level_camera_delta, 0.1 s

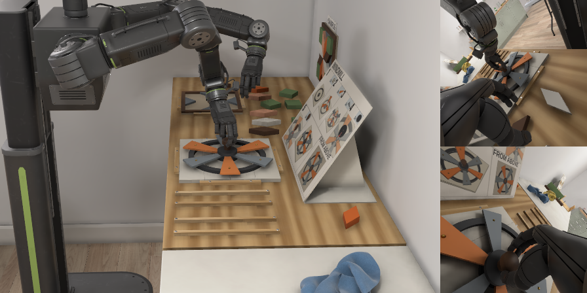R 29 720 1662, 0 100 0, 39 0 -92, 29, tips 11 19 104, 20 61 105, 5 61 105, -8 34 53, -18 33 47. L 96 664 1930, 0 100 -2, 28 2 96, 49, tips 13 -9 104, 20 -70 105, 6 -70 105, -9 -34 55, -18 -33 50. Base. Camera 787, 0 41 91, 100 -1 0

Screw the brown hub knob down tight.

R501500499500436499505t500497500i500502500m500502500r500500500l501500500 L500500500500500500501t500500500i500500500m500500500l500500500 B500500500
